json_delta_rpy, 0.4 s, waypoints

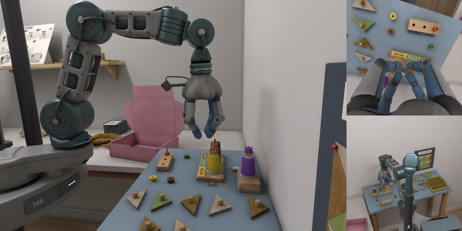R 546 241 127, 0 3 -100, 36 93 3, 23, tips 0 -21 157, 21 0 157, 0 21 157, -21 0 157. Base. Camera 715 -367 301, -38 90 -20, 92 38 -5

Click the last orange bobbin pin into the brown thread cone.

{"arm": {"position": {"x": -140.0, "y": 62.0, "z": -50.9}, "rotation": {"roll": -1.6, "pitch": 0.4, "yaw": 2.8}, "thumb": {"thumb_x": 0.0, "thumb_y": -0.3, "thumb_z": -0.4}, "index": {"index_x": 0.2, "index_y": 0.0, "index_z": 0.0}, "middle": {"middle_x": 0.0, "middle_y": -0.2, "middle_z": -0.1}, "ring": {"ring_x": -0.9, "ring_y": 0.0, "ring_z": -0.2}}}
